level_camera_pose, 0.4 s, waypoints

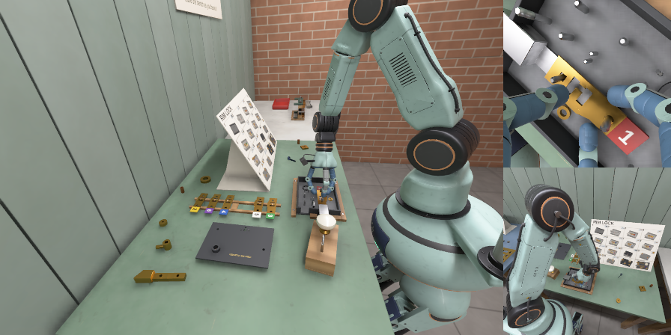R 231 498 676, -6 92 -39, 7 40 91, 38, tips 0 -27 146, 23 16 147, -22 14 146. Base. Camera 524, -3 49 87, 100 6 0
R558624419494592461507540591038t500500500i500500500m500500500 B500500500

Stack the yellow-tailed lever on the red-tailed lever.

R555612418494592462499538593042t500498500i502499500m497501501
